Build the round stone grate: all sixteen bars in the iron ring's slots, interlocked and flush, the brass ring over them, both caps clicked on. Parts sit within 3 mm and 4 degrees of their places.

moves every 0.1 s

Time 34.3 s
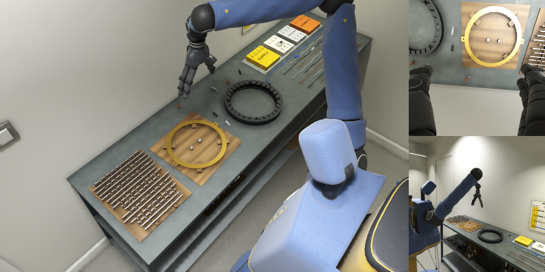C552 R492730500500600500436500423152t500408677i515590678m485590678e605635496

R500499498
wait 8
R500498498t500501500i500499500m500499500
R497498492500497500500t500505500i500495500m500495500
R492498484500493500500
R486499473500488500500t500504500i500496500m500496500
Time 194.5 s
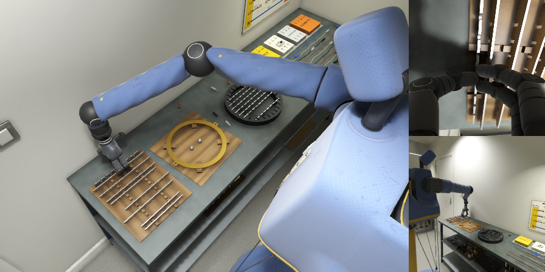C552 R403804442507600493573490433000t500489658i515509660m485509660e498677468

R501488499t500506497
R501483499
R501478499t500507496i500495497m500494497
R502477499
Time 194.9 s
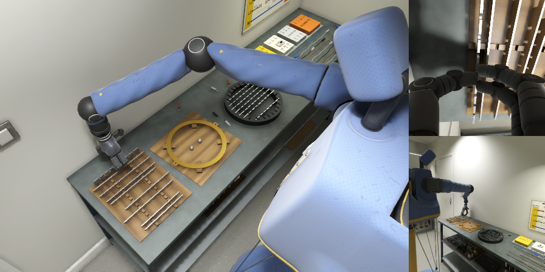C552 R403797442507600493574491433000t500490659i515509660m485509660e498673470

R510476504
R521479510501500499500
R535482519
R546488522500500500500
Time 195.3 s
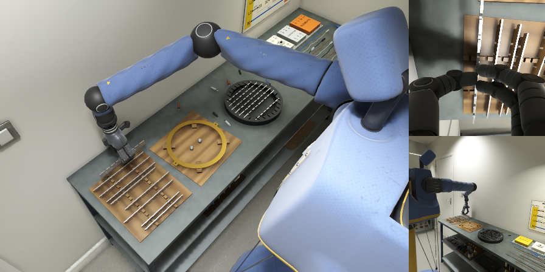C552 R414790447507600495573491433000t500490659i515509660m485509660e504667480

R551493527e536490551
R551496527500500500500
R551498526
R551499525
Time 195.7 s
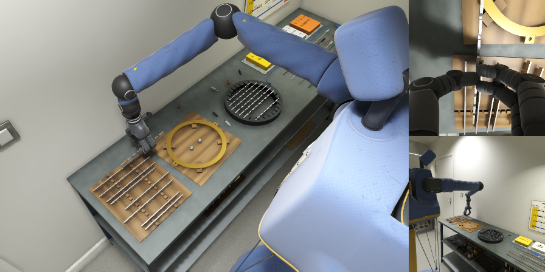C552 R435789459506600495574493433000t500490659i515509660m485509660e520663501

R551499526501500500500
R551498526
R551498526e541495533
R550498526e541494530
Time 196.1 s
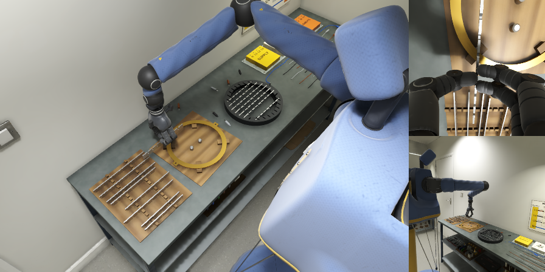C552 R456789470505600496574494433000t500490659i515509660m485509660e538661518

R550499525
R550499525501500499500
R550498526501500500500
R551498526e548497524
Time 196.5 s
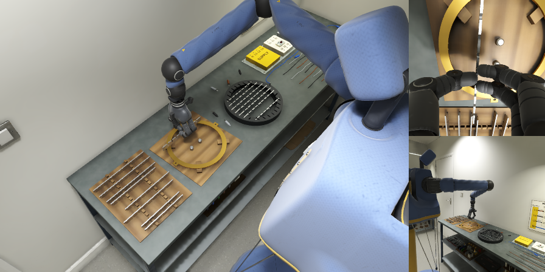C552 R477789482504600497574495432000t500490659i515509660m485509660e558659529

R551499526501500500500e548495522
R550498525
R549497525
R550499525
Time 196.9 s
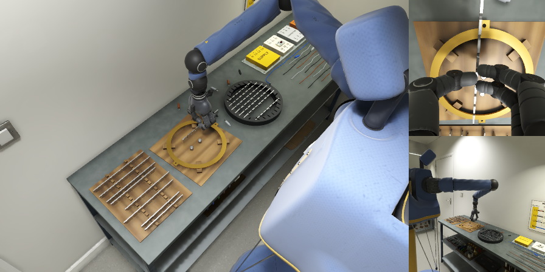C552 R497789493504600498574496433000t500490659i515509660m485509660e579657538

R550498526501499500500e553499514
R550498526e554497512
R550498525501500500500e555497510
R550498525e557499508
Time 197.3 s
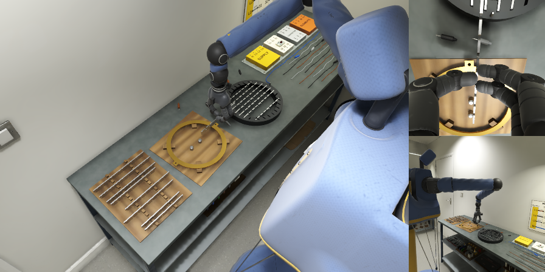C552 R519789505503600500574498433000t500490659i515509660m485509660e602656544

R550499525501500500500e559500506
R549499525
R549498525501500500500
R550498525
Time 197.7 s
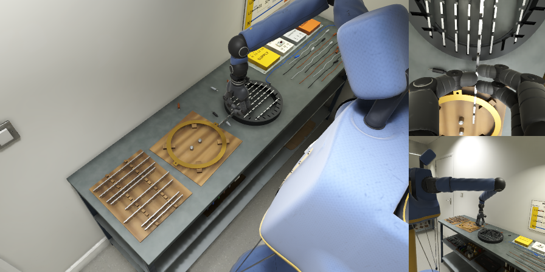C552 R539789516502600500574499433000t500490659i515509660m485509660e627656545

R550498525501500500500e562502495
R549498525e559503492
R549499525501500500500e559504490
R549500525501500500500
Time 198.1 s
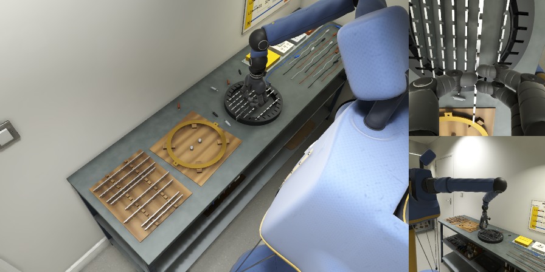C552 R560789527502600501574500433000t500490659i515509660m485509660e653658542

R547504524
R542511521501500500500
R527512514
R513513506
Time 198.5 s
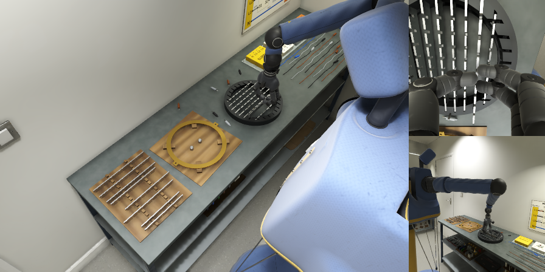C552 R575794535501600502574500433000t500490659i515509660m485509660e671661537

R504509501
hold
R500498499501500500500
hold
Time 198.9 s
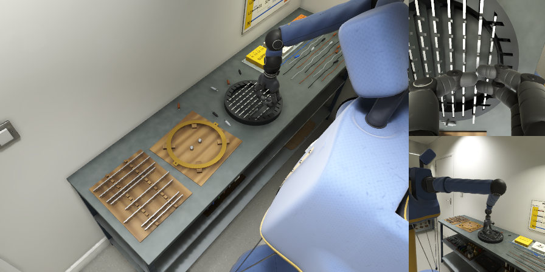C552 R576796536502600502574500433000t500490659i515509660m485509660e671662537

hold
R499498499501501500500
R499499499t500507495i500495498
R499501499
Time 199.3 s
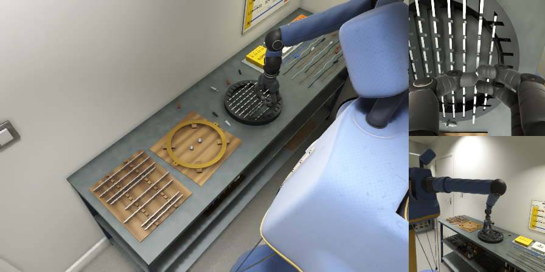C552 R576796536502600503574501433000t500490659i515509660m485509660e671662537

R500502499
R499502498
R499501498
R500501498499500501500
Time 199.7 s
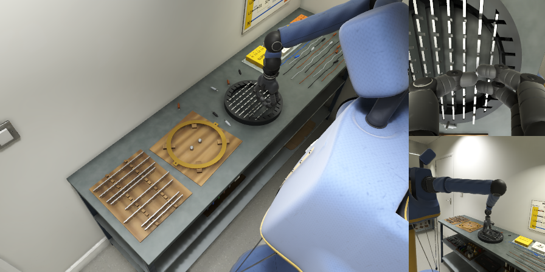C552 R575798536502600503574501433000t500490659i515509660m485509660e670662537

R500502499499500502500
R501501499499500502500
hold
hold
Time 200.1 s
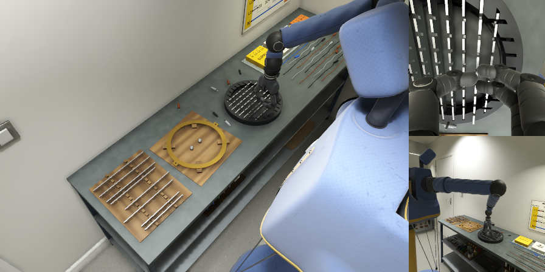C552 R575799536500600502574501433000t500490659i515509660m485509660e672663537

hold
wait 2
R499497498
hold
R499497498
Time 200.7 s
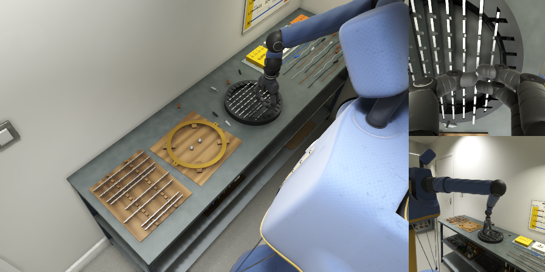C552 R575799536500600502574501433000t500490659i515509660m485509660e672663537

hold
hold
R500502498
R500506498
R500508498
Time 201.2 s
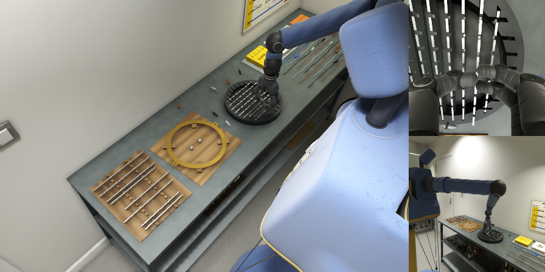C552 R575800536500600502574501433000t500490659i515509660m485509660e671664537

R500507498500500500500
R500505498
R500502498
hold
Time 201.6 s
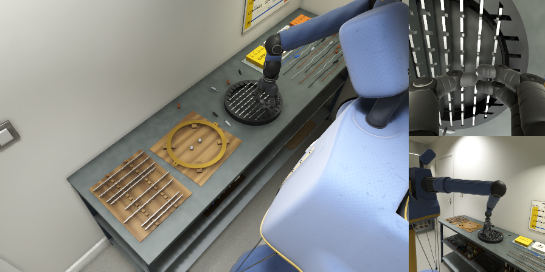C552 R575803535500600501574501433000t500490659i515509660m485509660e670664537

R500499499
hold
hold
Rt500506496i500496498m500495497
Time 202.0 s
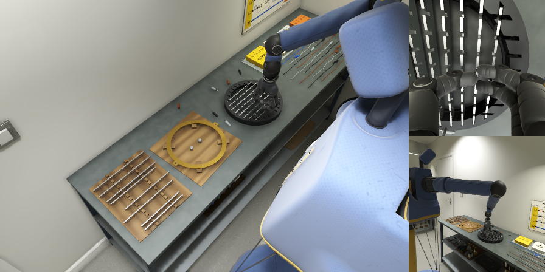C552 R575803535500600501574501433000t500490659i515509660m485509660e670665537

Rt500502499i500499500m500498499
Rt500499500i500501500m500501500
Rt500498500i500502500m500502500
Rt500496500i500504500m500504500
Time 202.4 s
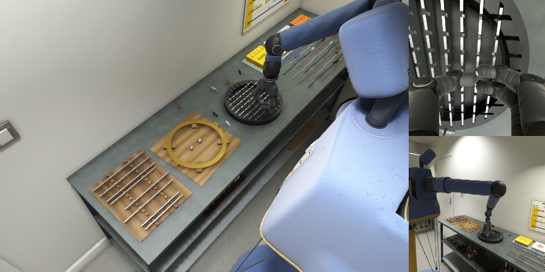C552 R575803536500600501574501433000t500489659i515510660m485510660e670665537

Rt500496500m500504500
hold
hold
R500497498
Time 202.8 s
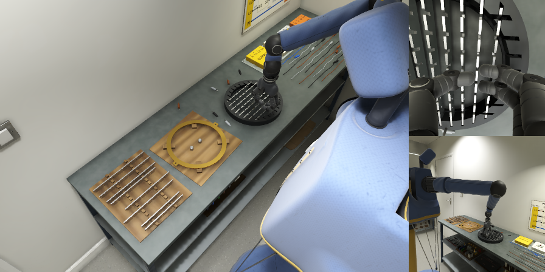C552 R575803536500600501574501433005t500485659i515513660m485513660e670665537

R499490497
R495481494
R484476484
R472477473e472491509
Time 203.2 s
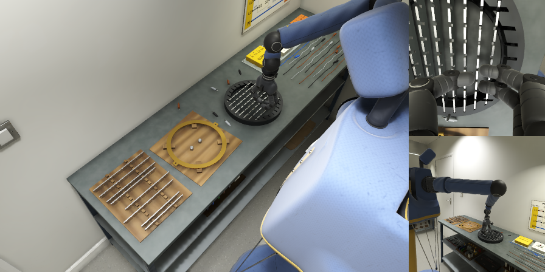C552 R571796531499600502574502433006t500485659i515513661m485513660e669663538

R463483466500500499500e457490513
R458490462
R458496460
R458498461e446500510
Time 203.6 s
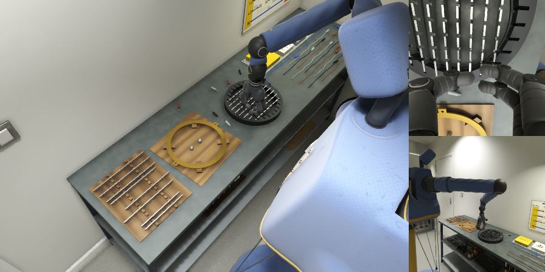C552 R553793516500600502574501432006t500485659i515513661m485513660e649660543

R458498460499500500500e444499508
R458498460e442501505
R458498460e443501503
R458499461
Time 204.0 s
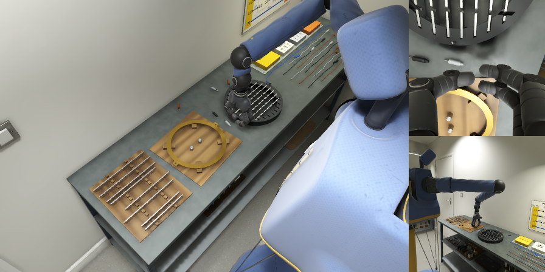C552 R536793500500600501574501432006t500485659i515513661m485513660e624660545

R457497461
R458500461
R458498461e443504492
R458499460e441501489
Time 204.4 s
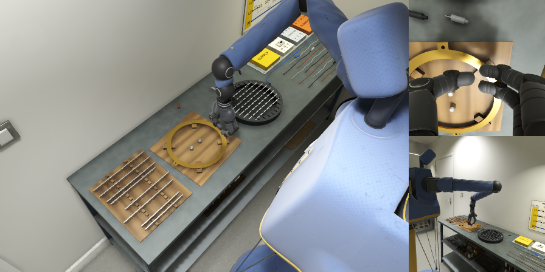C552 R520793486500600501574500432006t500485659i515513661m485513660e598661543

R458499460
R457498461
R458499461
R457498461e446505479
